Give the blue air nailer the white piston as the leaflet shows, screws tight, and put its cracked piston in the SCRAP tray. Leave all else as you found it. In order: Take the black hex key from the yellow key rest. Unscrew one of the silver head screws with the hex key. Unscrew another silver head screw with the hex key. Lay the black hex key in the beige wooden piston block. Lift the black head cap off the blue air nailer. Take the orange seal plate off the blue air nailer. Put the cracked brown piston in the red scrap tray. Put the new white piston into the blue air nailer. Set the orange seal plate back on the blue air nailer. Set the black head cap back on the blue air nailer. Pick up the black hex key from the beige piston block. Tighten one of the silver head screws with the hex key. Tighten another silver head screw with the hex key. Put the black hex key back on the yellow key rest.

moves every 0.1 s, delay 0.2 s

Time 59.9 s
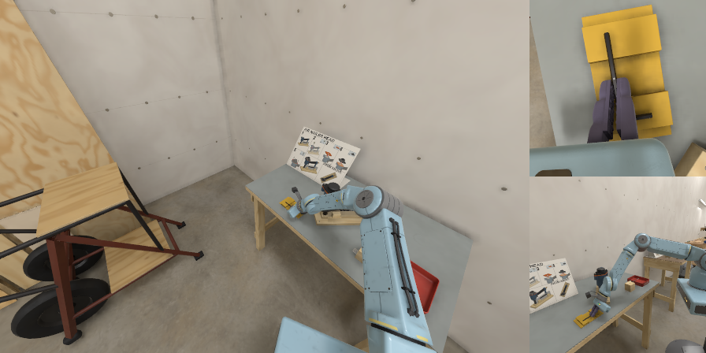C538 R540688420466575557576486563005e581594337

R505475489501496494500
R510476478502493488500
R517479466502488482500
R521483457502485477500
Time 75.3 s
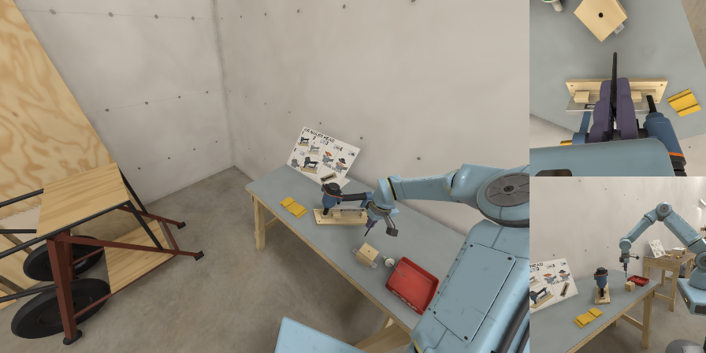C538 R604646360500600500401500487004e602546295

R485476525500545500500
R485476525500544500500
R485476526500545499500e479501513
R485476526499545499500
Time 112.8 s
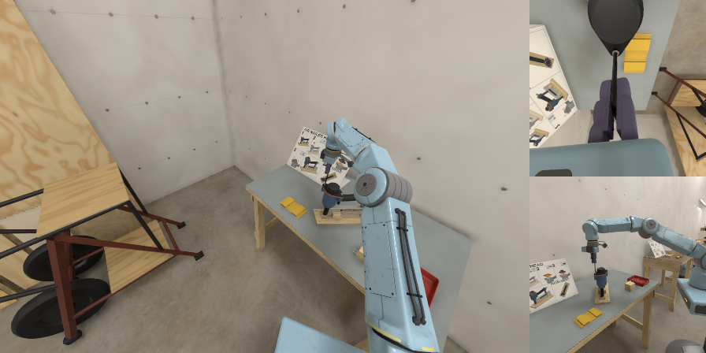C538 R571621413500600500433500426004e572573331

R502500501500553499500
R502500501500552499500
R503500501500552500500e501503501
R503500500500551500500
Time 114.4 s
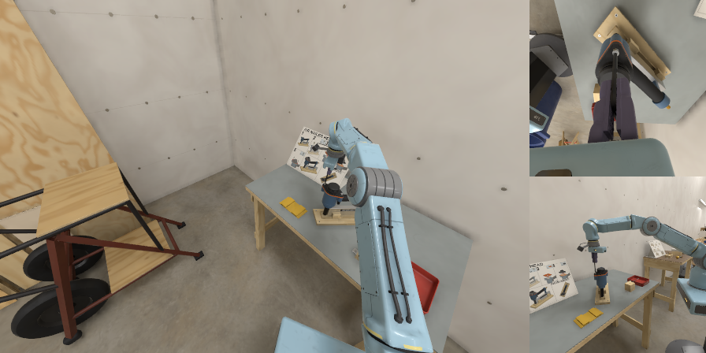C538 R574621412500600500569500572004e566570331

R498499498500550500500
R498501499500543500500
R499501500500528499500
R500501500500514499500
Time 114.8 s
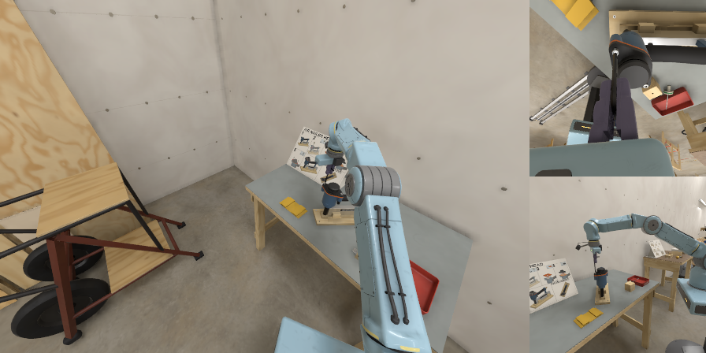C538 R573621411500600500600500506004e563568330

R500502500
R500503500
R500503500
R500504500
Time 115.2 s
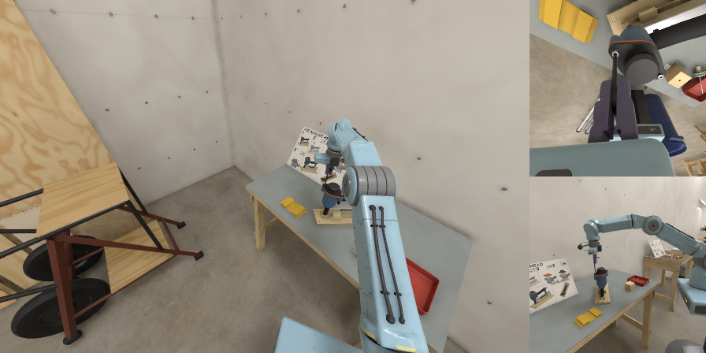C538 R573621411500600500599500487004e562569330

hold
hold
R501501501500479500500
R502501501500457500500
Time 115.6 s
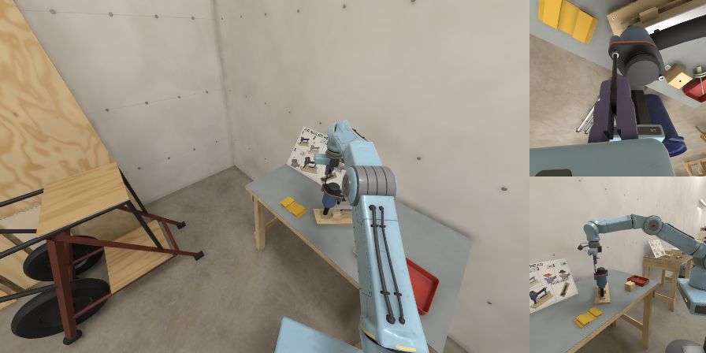C538 R573622411500600500599500487004e562569330

R502500502500449501500
R502500502500449501500
R501501502500449500500
R501501503500449500500
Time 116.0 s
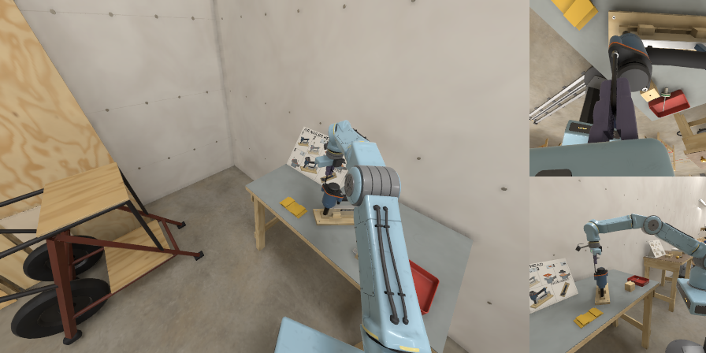C538 R574622412500600500593500536004e564569330

R500501503499449500500
R500501503500450500500
R500501502500451500500
R499501503500450500500
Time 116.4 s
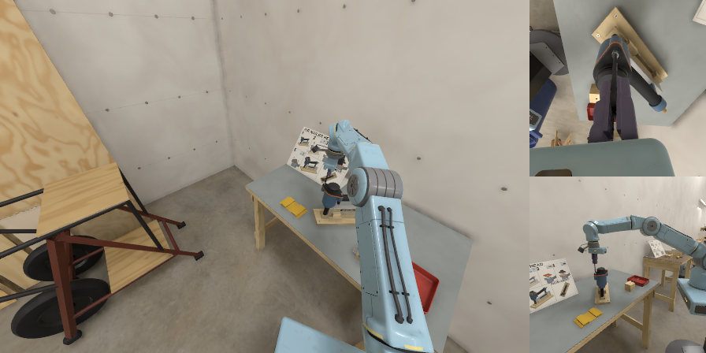C538 R574622412500600500541500591004e567571331

R499501502500449500500
R498501502500449500500e506505502
R498501502500449500500
R498501502500448500500
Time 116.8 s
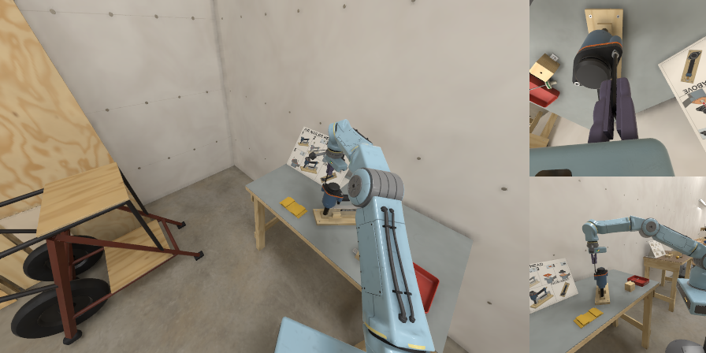C538 R574622413500600500468500595004e568573332

R498501501500449500500
R498501500500449500500
R498501500500449501500
R498501499500448501500
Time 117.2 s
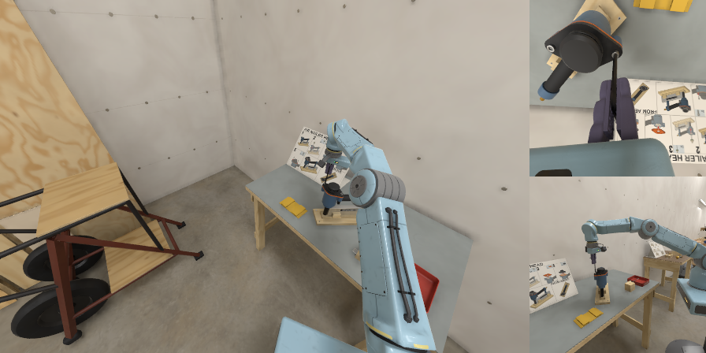C538 R573622414500600500407500537004e570574332

R498501499500448500500
R498501499500449500500
R498501498500449500500
R499501498500448501500
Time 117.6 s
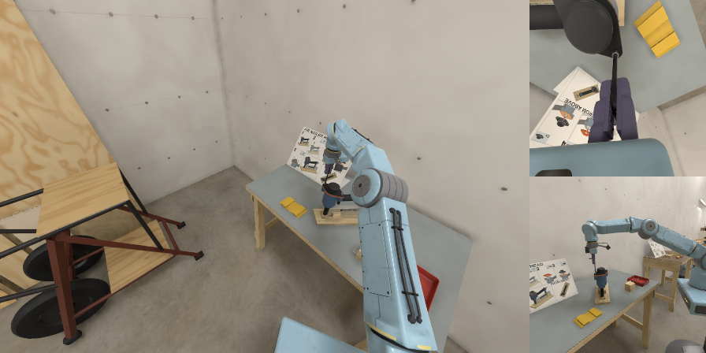C538 R572622413500600500405500470004e571574332

R500501498500449501500
R500501498500449501500e509499498
R500501498500449501500
R501501498500448501500
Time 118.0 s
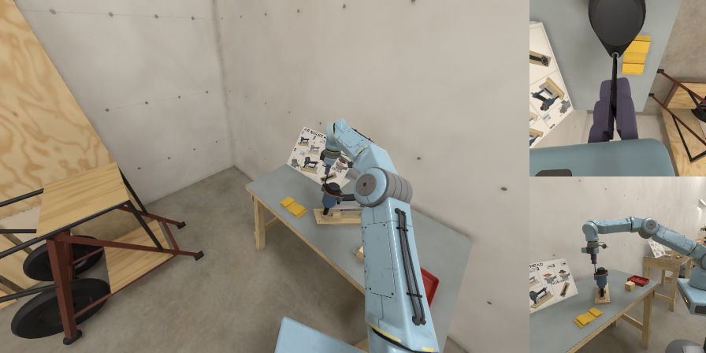C538 R571622412500600500452500412004e573573331

R501501498500449501500
R501500499500457501500
R501497500
R500495500500505500500
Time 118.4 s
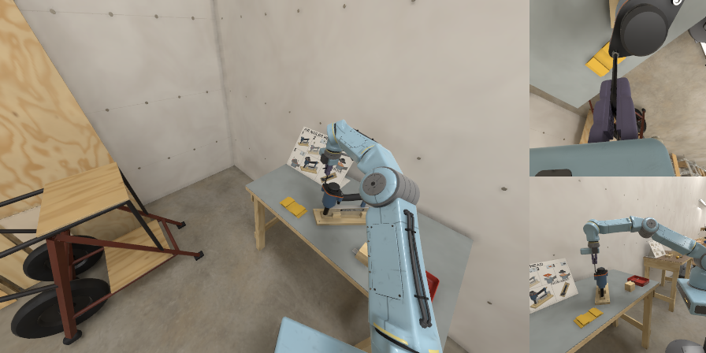C538 R572622411500600501527500404004e576572330

R499495501500529500500
R498498502500545500500
R499500503500551499500
R499500502500553499500
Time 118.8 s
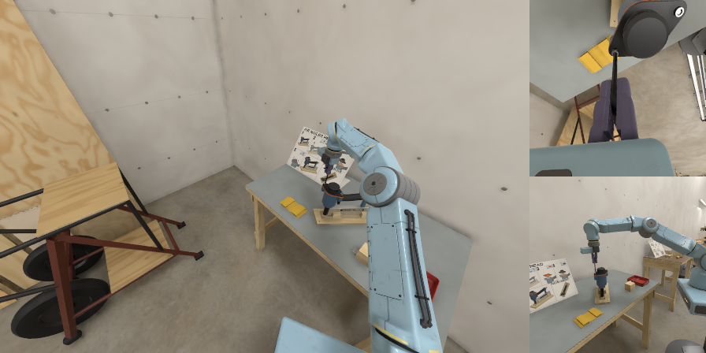C538 R572620411500600500526500403004e575572330

R500500502500553499500
R500500503500552499500
R500500503500553499500
R501500502500553500500
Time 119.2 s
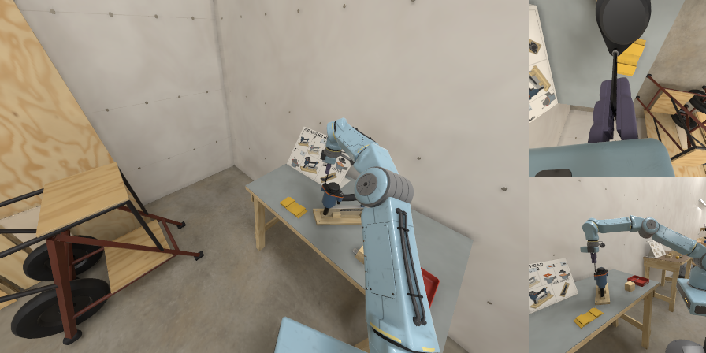C538 R572620412500600500450500413004e572572331

R502500501500553500500
R502500501500552499500
R502500501500552499500
R502500501500551500500
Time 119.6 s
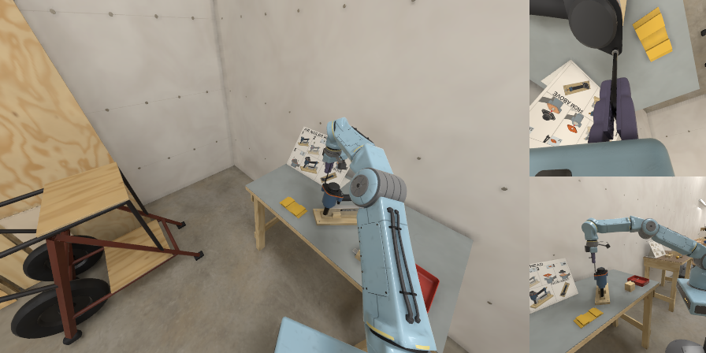C538 R572620413500600500403500475004e570573332

R503500500500551500500
R503501500500551499500
R502500499500550499500
R502500498500550500500
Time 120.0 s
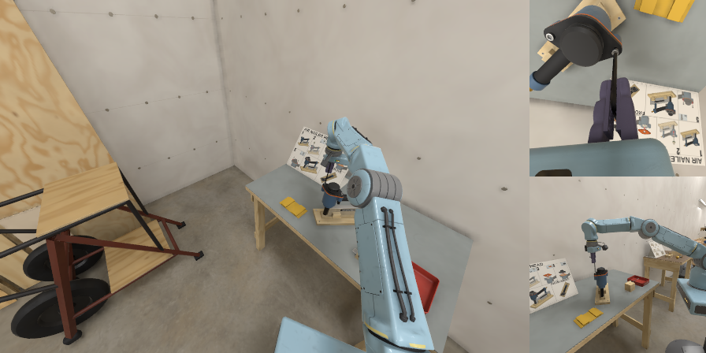C538 R573620414500600500419500558004e568574332

R502500498500551500500
R502500498500551500500
R501499498500551500500
R501499498500551499500e499496498
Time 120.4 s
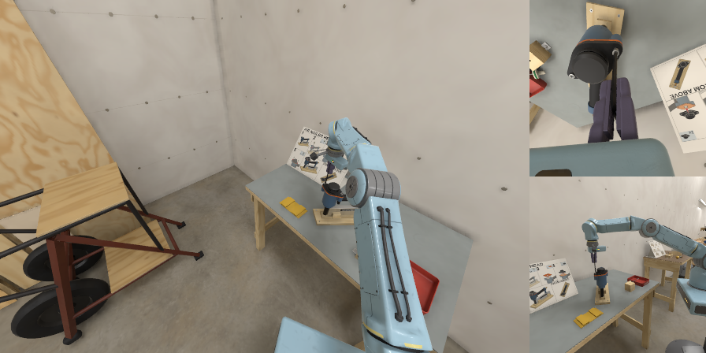C538 R574620413500600500471500596004e567573332

R500500498500548499500
R500501498500535500500
R500500499501520500500
R500501500500509500500
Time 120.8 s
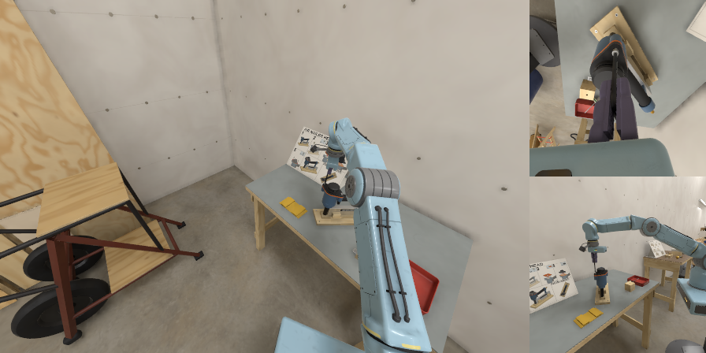C538 R574620412500600500545500590004e566571331

R500502500500503500500
R500504500
R500504499
hold
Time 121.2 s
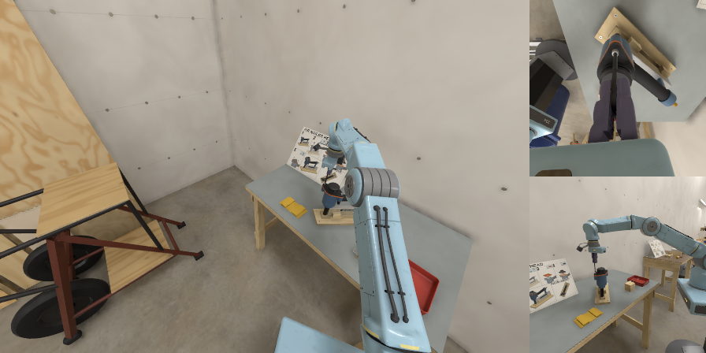C538 R574621412500600500561500579004e565571331

hold
R500501501500479500500
R500501502500457500500
R500501503499450501500
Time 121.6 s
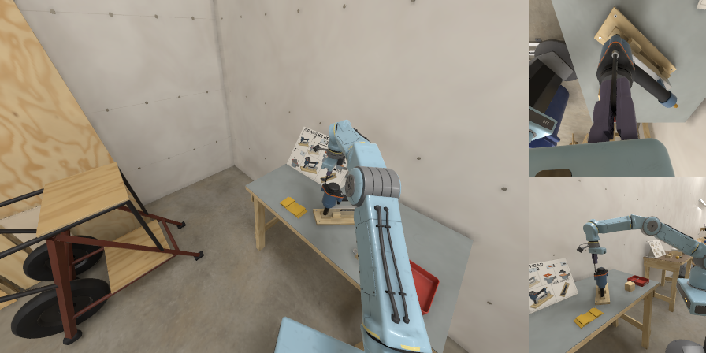C538 R574622412500600501561500579004e565570331

R500501503499450500500
R499501502500449500500
R499501502501449500500
R498501502500449500500
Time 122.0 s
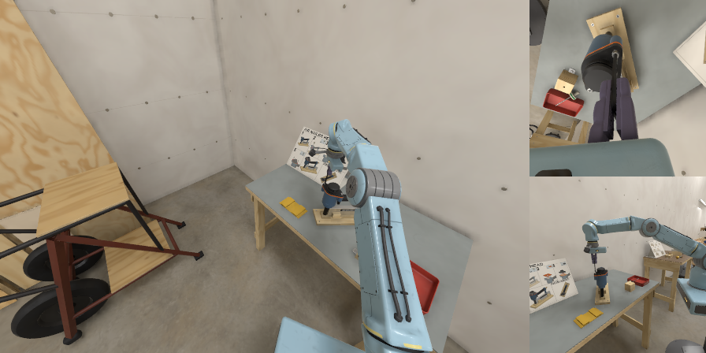C538 R574622413500600500497500600004e567573332

R498501502500449500500
R498501501500448500500
R498501501500448500500
R497501500500447500500
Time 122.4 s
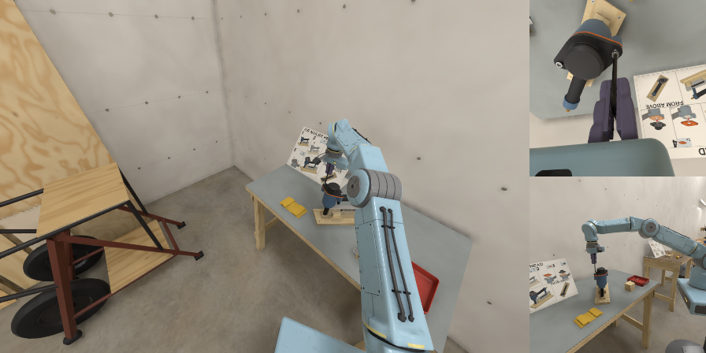C538 R573622414500600500428500569004e568574332

R498501500500451500500
R499502500500467500500
R499502500
hold
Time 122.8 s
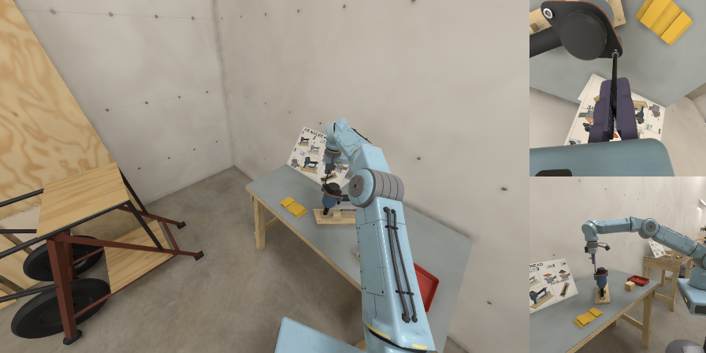C538 R572622414500600500400500499004e569574332

hold
R500498500
R500495500
R500492500
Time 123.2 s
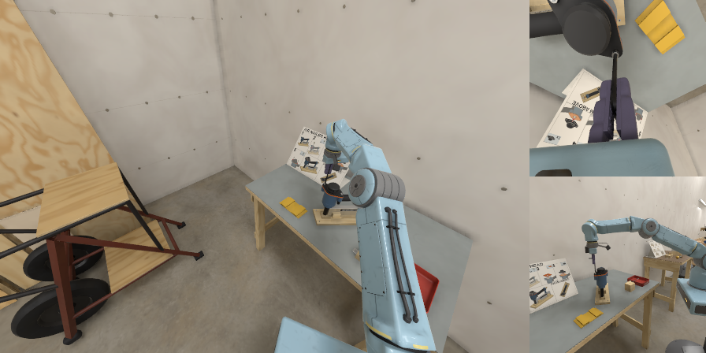C538 R572622414501600500401501489004e569573332

R500492500500501500500
R498496498500508500500
R496499494500517500500
R493500490500527500500e503482490
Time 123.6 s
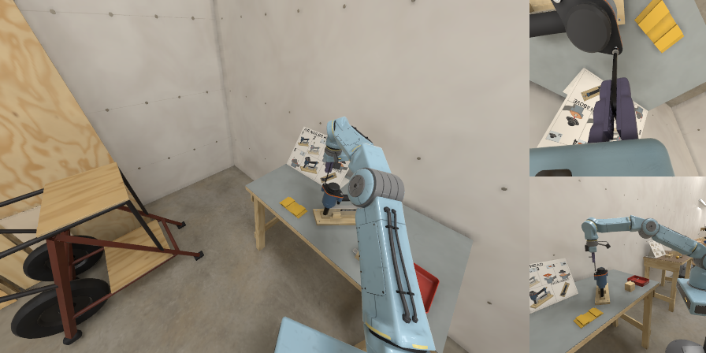C538 R572619413500600500401500489004e569573332

R491501487500535500500e501478487
R492501485500540500500e493476486
R493501484500544500500
R496500483500545500500
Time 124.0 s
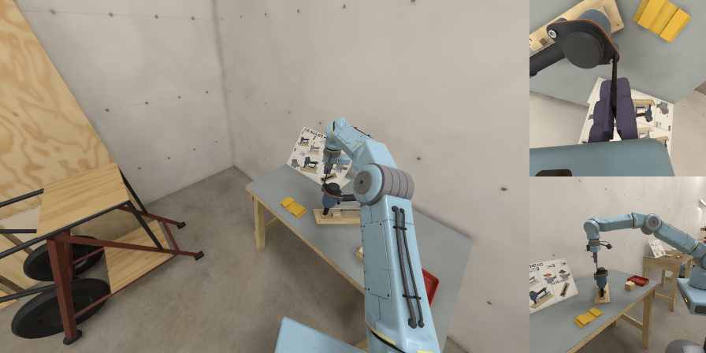C538 R569620410500600500404500527004e569566328

R500501482500546500500
R503500482500546499500
R505500482500546499500
R508499483500546500500
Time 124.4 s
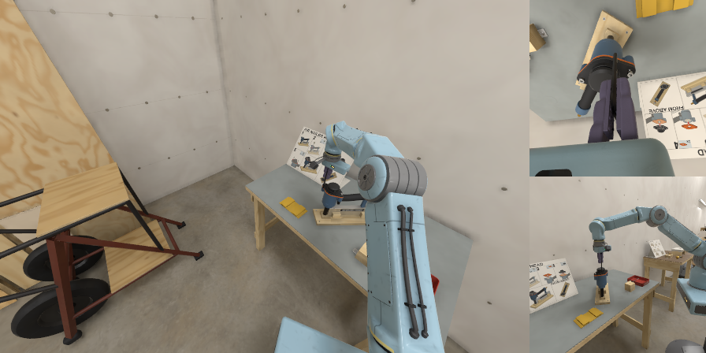C538 R568620402500600501441499581004e565556322

R510499485500546500500
R513500487500547500500
R515501489499546500500
R517500492500545500500
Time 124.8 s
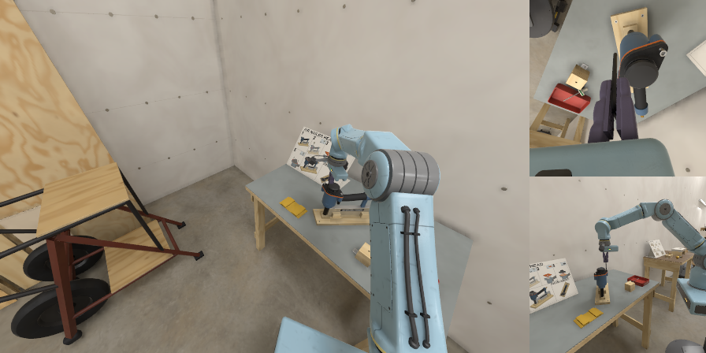C538 R571620395500600501506499600004e562549316

R517500495500546500500
R517500498500546500500
R518501501500546500500
R518501504500544499500
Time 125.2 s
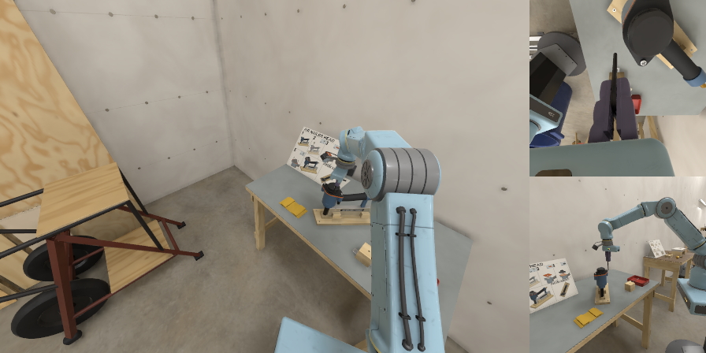C538 R578620392500600500568500573004e561548315

R516501505500540499500
R512502505500531500500
R509501504501522500500e503505504
R505500501500512500500e503502501
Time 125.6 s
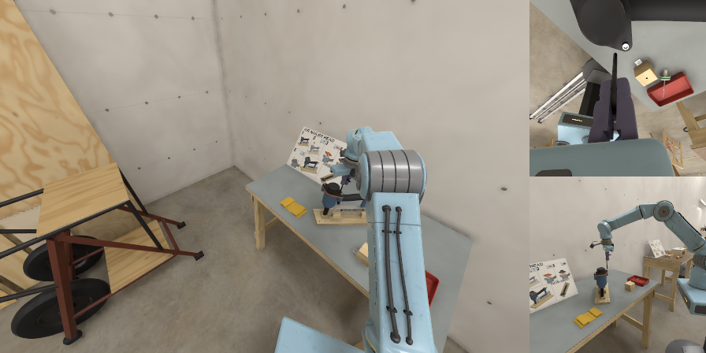C538 R585620393500600500599500515004e559551318

R502499500500504500500
hold
hold
R500503501
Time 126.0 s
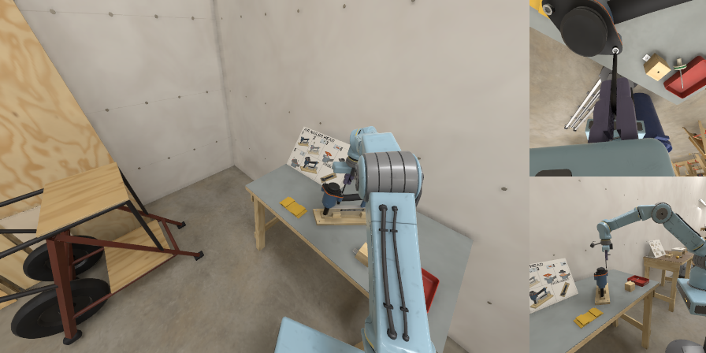C538 R588620394500600500600500494004e560552319

R500505502
R501505502500501500500
R501503500
R500502500
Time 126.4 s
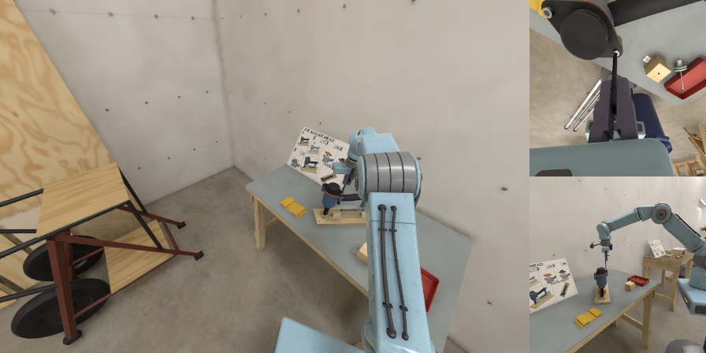C538 R588622394500600500600500494004e560553320

R500503500500498499500
R500503501500489499500
R501503501500479500500
R501503502500468501500
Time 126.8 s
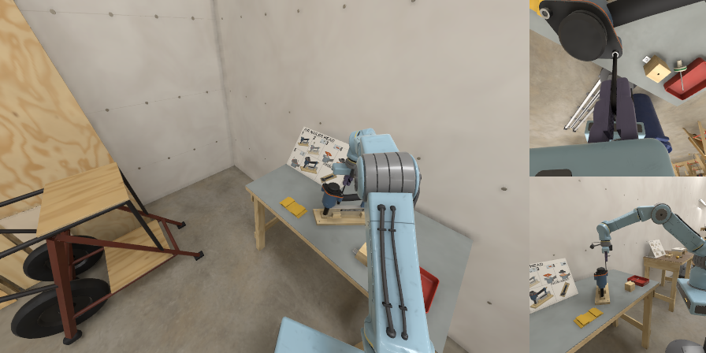C538 R588622395501600500600499500004e560553320

R502502502500461501500
R501500502500455500500
R501501502500451500500
R501501503500451501500
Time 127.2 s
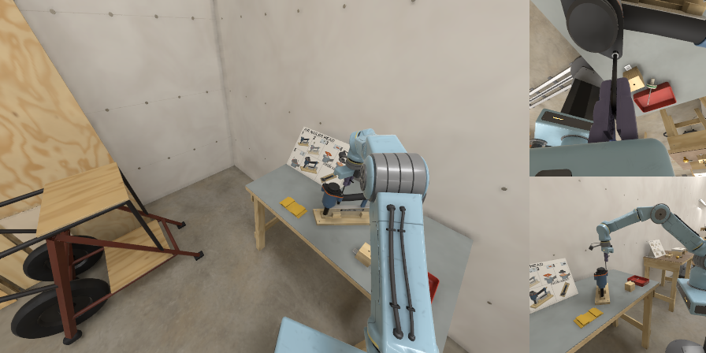C538 R588623395500600500589500545004e564553320

R501501503500453501500
R500501502500471500500
R500501501500490500500
hold
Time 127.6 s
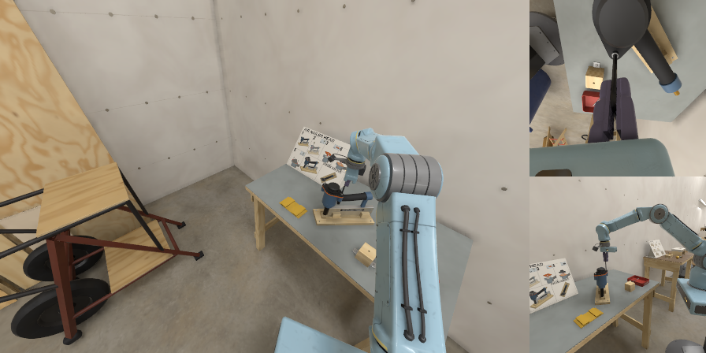C538 R589623396500600500540500592004e569554319

R500501500501500500500
hold
hold
R500501501499478500500
